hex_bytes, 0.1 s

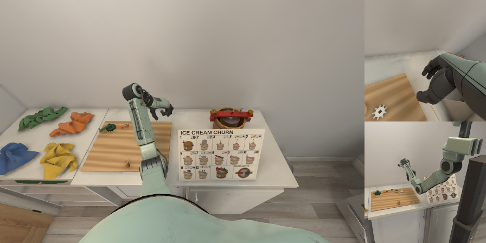R -123 606 584, 0 100 0, 84 0 54, 52, tips 19 21 149, 31 92 150, 8 92 150, -13 48 80. Base. Head -25 49. Camera 791, 0 75 66, 100 0 0

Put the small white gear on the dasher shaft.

89E71286E8038027CB8BE800800800800800800800800800800800800800800800800800
